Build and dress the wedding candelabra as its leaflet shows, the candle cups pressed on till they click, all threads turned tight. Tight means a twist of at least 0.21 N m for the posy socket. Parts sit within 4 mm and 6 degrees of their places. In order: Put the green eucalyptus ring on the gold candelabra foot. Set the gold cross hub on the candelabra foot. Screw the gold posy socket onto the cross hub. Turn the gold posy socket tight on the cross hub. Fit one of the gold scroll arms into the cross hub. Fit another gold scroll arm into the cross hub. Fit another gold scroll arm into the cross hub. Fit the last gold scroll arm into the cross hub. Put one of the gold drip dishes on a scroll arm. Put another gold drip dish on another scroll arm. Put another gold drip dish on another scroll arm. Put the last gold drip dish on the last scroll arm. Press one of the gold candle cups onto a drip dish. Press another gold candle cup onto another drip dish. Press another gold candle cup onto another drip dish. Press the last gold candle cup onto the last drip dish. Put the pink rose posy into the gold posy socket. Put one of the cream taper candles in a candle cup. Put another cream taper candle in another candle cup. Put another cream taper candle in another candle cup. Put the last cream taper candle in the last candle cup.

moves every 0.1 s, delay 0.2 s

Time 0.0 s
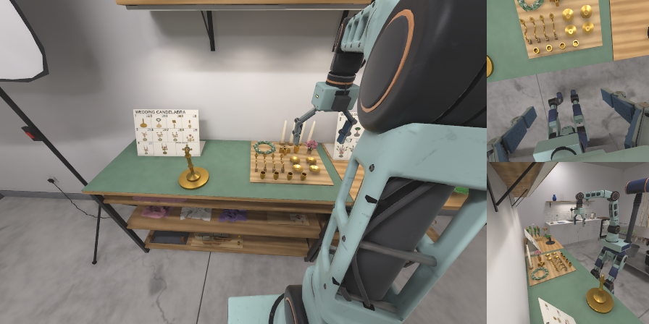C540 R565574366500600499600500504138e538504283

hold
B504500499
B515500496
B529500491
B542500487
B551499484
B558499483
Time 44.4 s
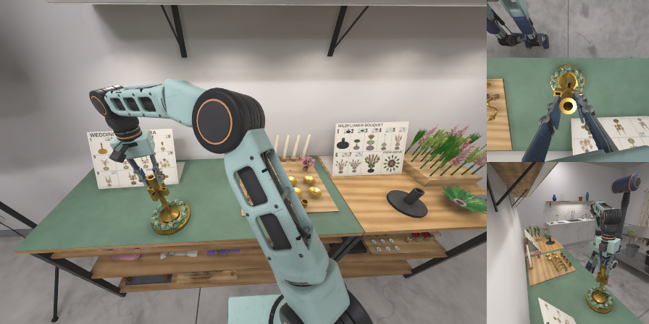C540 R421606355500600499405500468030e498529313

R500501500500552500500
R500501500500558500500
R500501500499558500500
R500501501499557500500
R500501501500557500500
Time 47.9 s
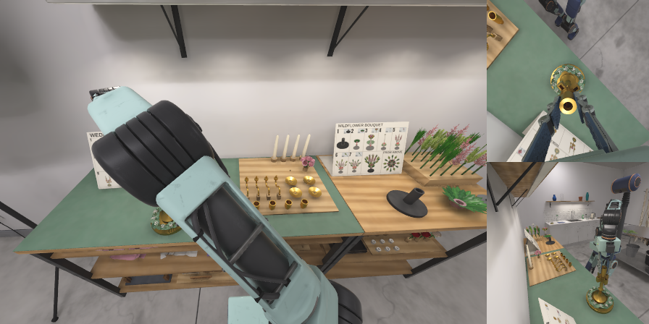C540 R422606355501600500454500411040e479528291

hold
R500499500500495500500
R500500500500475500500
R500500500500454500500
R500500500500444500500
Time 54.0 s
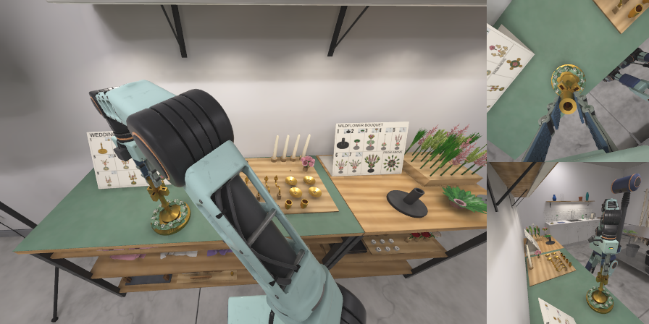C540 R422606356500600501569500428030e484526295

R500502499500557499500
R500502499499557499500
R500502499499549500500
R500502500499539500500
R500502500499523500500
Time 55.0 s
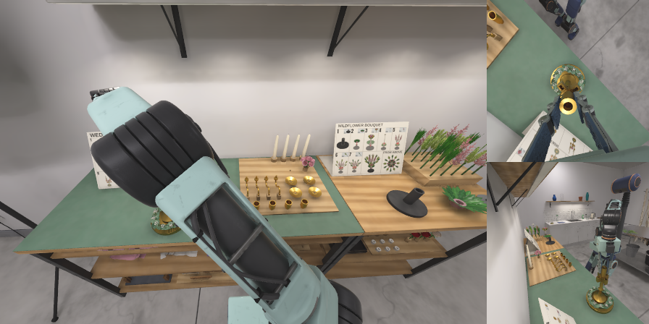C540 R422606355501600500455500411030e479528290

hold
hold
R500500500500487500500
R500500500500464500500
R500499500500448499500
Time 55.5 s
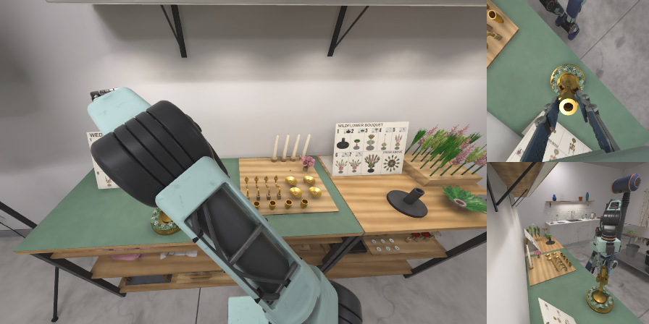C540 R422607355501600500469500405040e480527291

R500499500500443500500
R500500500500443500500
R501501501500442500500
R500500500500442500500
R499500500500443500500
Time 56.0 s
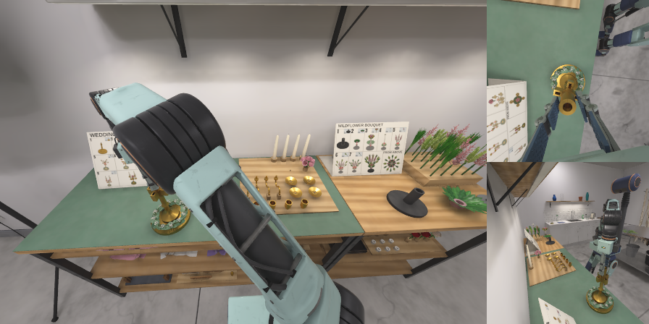C540 R422607355501600500569499427040e484526295

R499499500500442500500
R500500501500443500500
R500500501500443500500
R500500500500442500500
R500500500500442501500
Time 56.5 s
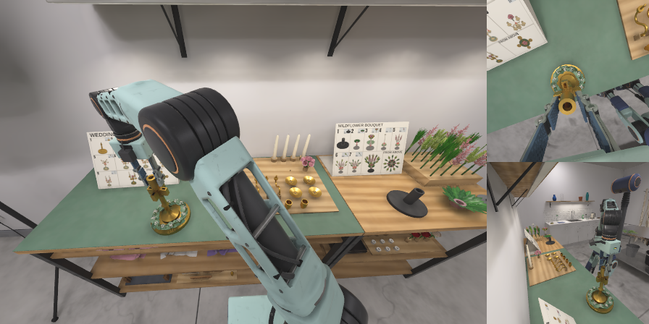C540 R422607356501600501599499516040e488525299

R500500500500443501500
R500500500501442500500
R500500499501443500500
R500500499500443500500
R500500500500443500500e503503507
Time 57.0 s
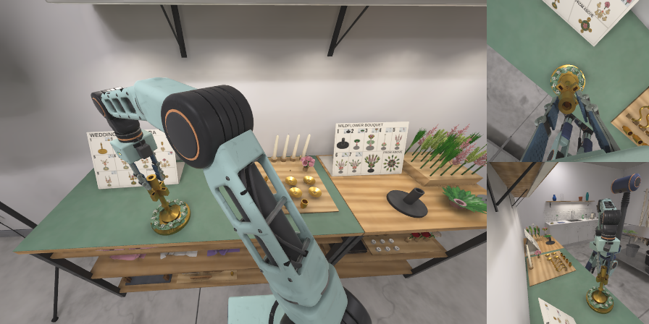C540 R422607355499600501521500598040e493525303

R499501500500442500500
R499501499501443500500
R501500500501443500500
R501499500500443500500
R500500500500442500500
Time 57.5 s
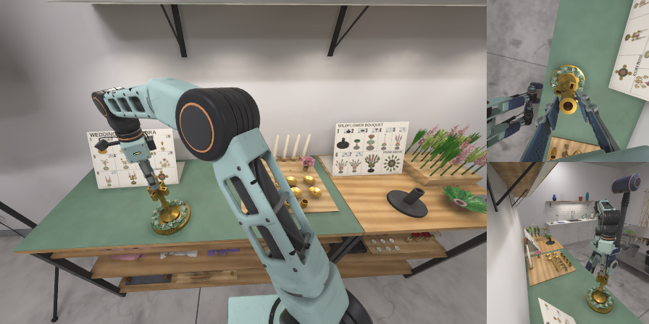C540 R421607355499600500431500573040e495526308

R500501500501443500500
R500500500501447500500
R500499500500455500500
R500500500500469500500
R500501500500486500500
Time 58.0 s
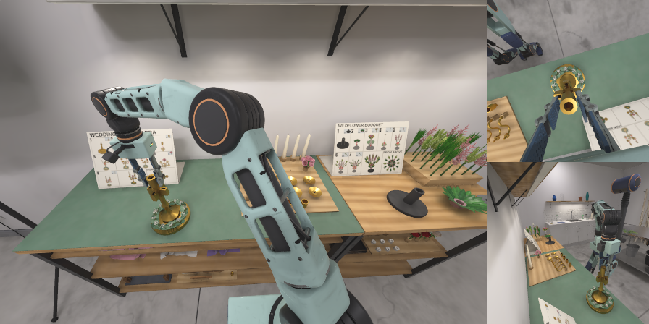C540 R422606355500600499402500480040e497528313

hold
hold
R500500500500501500478
hold
hold
hold
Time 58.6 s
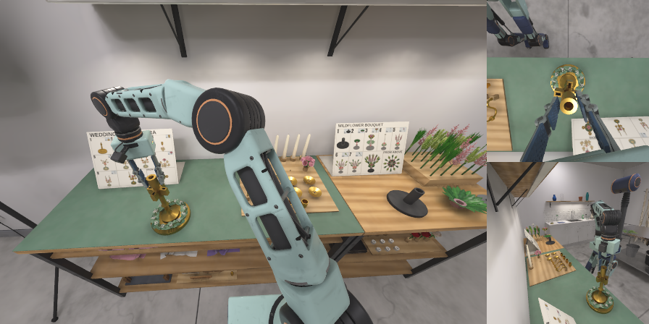C540 R421607355500600499405500469033e498529313

hold
R501501500
R501501500500504500500
R501501500500524500500
R501501500499545500500
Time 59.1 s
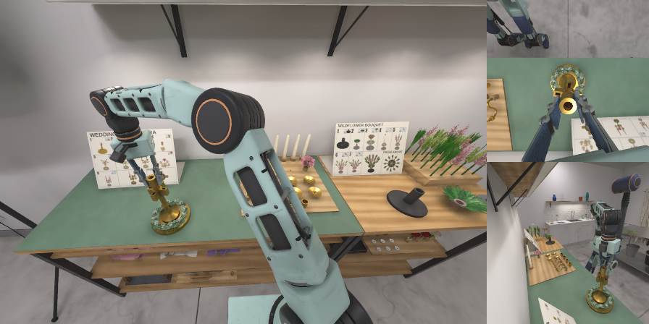C540 R421606355500600499403500476030e498529313

R501501500499555500500
R501501500500558500500
R501501501500558500500
R501502501500559500500
R501502501500557500500
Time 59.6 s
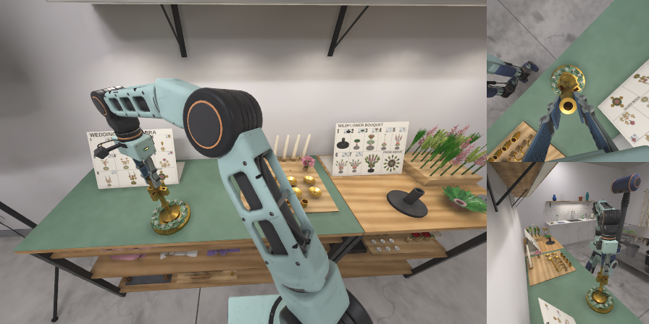C540 R421606355499600499423500563030e495526309

R501502501500557500500
R501502501499559500500
R501502501499558500500
R501502501499558499500
R501502501499559499500
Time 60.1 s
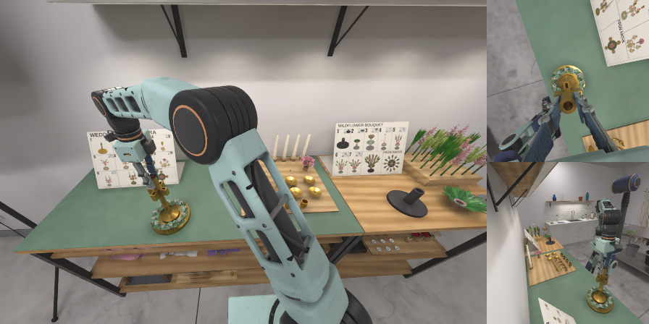C540 R421606356498600501519500598030e492525304

R502502501499558500500
R502502500499558500500
R502502500499558500500
R502502500499559500500
R502502500499558500500
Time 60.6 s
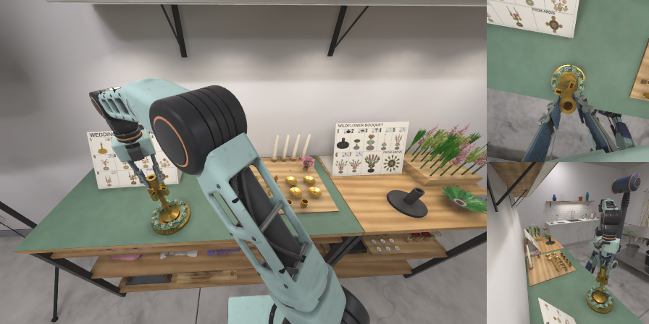C540 R421606356500600502598500518030e489525299

R502502500499558500500
R502502500499559500500
R502502500500558500500
R501502499500558500500
R501502499500558499500
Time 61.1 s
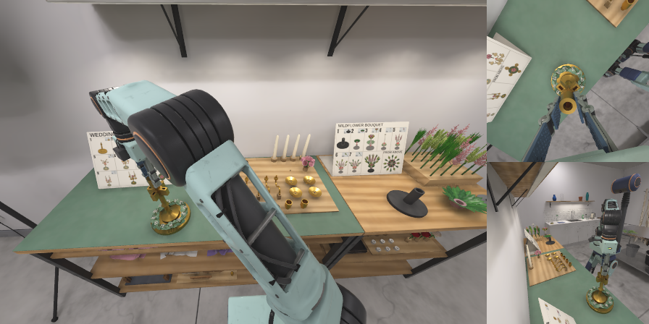C540 R422606356501600501570500429030e485526295

R501502499499558499500e489504491
R501502500499557500500
R501502500499550500500
R501502500499539499500
R501502500499522499500
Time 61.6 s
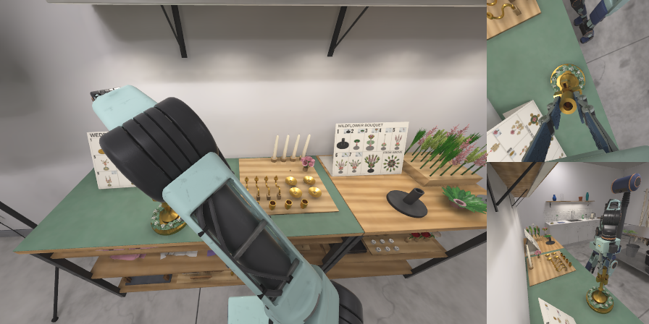C540 R422607356500600500467500406030e480527291

hold
hold
R501502500500500500510
hold
hold
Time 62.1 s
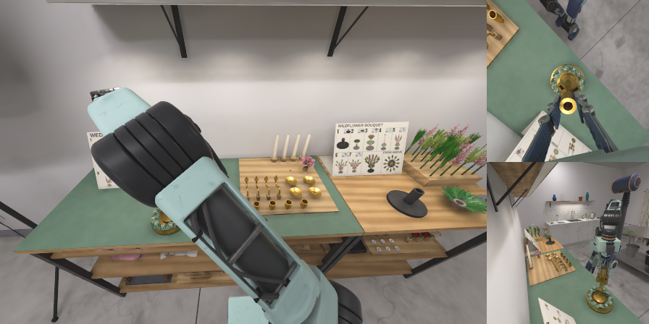C540 R422607355501600500455500411031e479528290

hold
R499500500500497500500
R500500500500478500500
R500500500500457500500
R500499500500448500500
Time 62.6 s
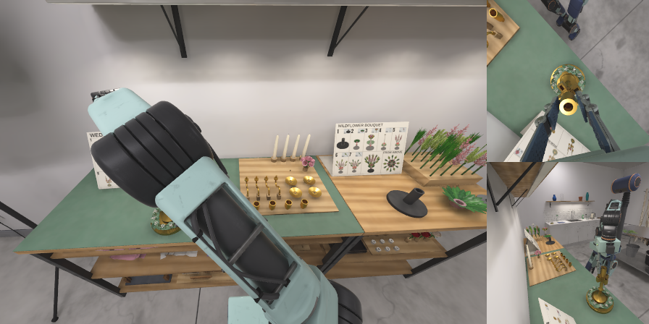C540 R422607355501600500477500403040e480527291

R500499500500446500500
R500500500501447500500
R500501501501446500500
R500500501500445500500
R500500500500447500500
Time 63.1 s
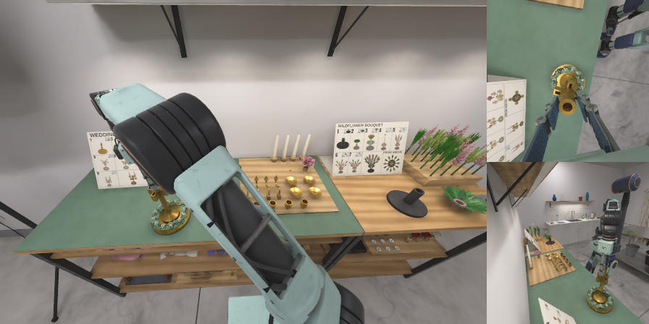C540 R422607356501600501563500422040e484526294

R500500500500446500500
R500500500500446500500
R500500501500446500500
R500500500500447500500
R500500499500446500500
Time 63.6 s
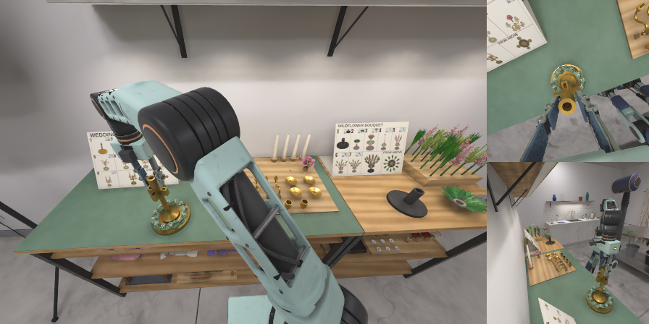C540 R422607356500600501599500513040e488525298

R500500500501447500500
R500500501501446500500
R500500500500447500500
R499500500500446500500
R499500500500448500500
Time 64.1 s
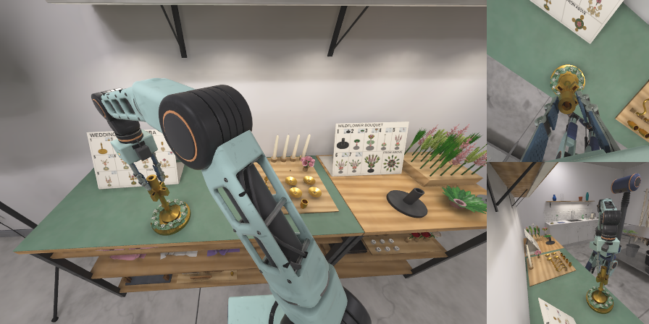C540 R422607356499600501541500591040e492525303

R500500499500454500500
R500500500500464500500
R500500500500480500500
R500500500500493500500
hold
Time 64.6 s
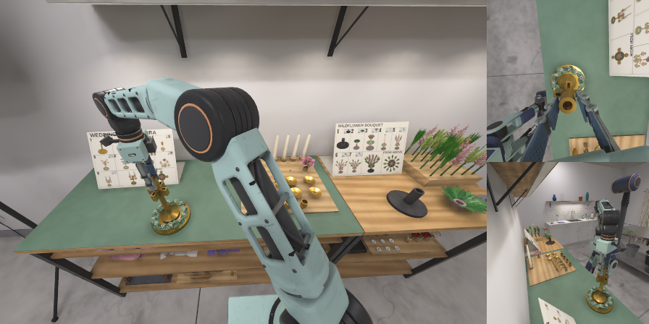C540 R421607356499600500469500595040e494526307

hold
R500500500500500500478
hold
hold
hold
hold
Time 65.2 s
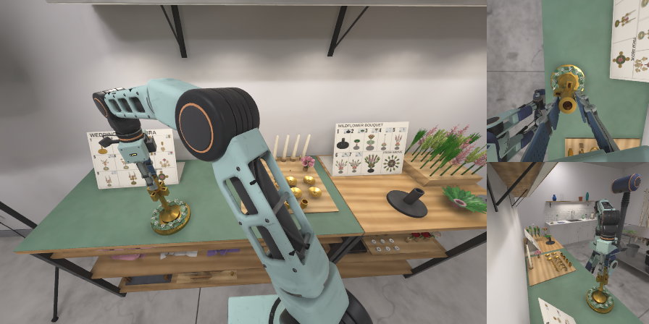C540 R421607356499600500468500595030e494526307

hold
R500501500500504500500
R500501500500523500500
R500502500500544500500
R500502500500553499500e491498488
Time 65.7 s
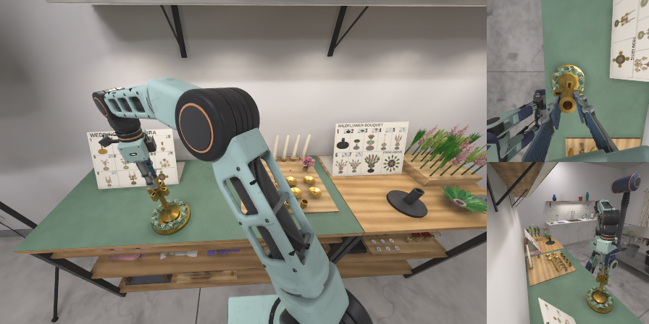C540 R421607356499600499475500597030e494526306

R500502501500555499500
R500502501500556500500
R501502501500555500500
R501502501500555500500
R501502501499555500500
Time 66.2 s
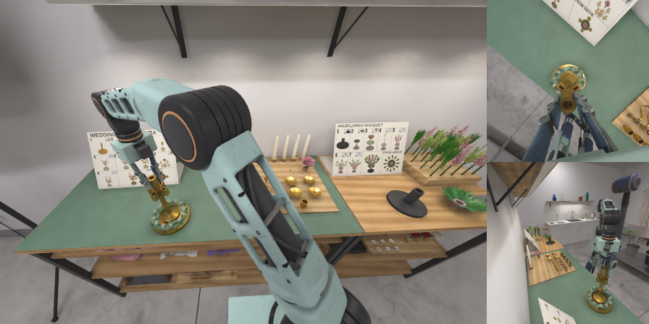C540 R421607355499600501568500573030e490525300

R501502501499556500500
R501502501499555500500
R502502501500555500500
R502502501500556500500
R502502501500556500500
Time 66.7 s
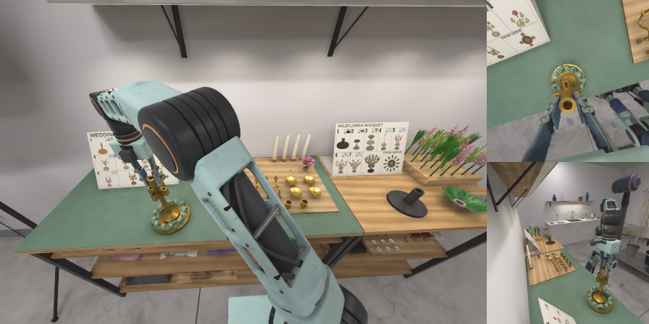C540 R421607355500600501595500469030e486525296

R502502501499555500500
R502502501499555500500
R502502500500553499500
R502502500500547499500
R503502500500538499500
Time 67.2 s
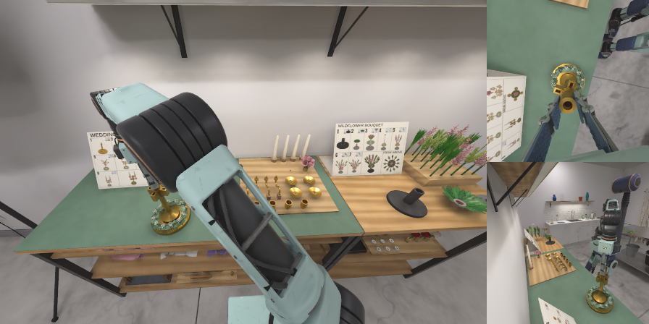C540 R421607355500600500532500405030e482526293

R503502500500522499500
R502502500499509499500
hold
hold
R502502500500502499514
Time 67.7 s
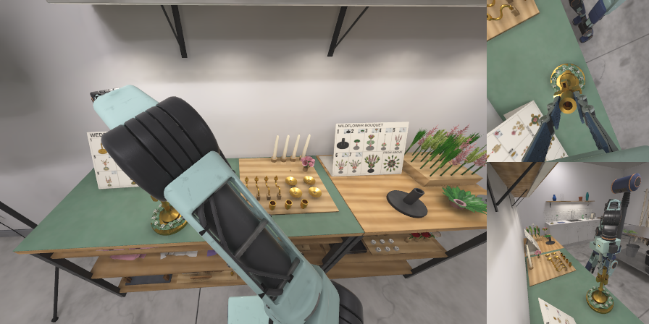C540 R421607355501600500488500401030e481527292

hold
hold
R500500499500500500500
R500499499
R500491500
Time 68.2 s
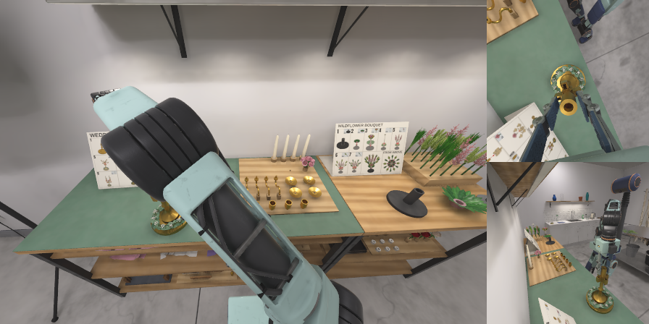C540 R422607355501600500487500401045e481527292

R500482501
R506474502500497500500
R512472504500493500500
R521484507500488500500
R529500509500483500500
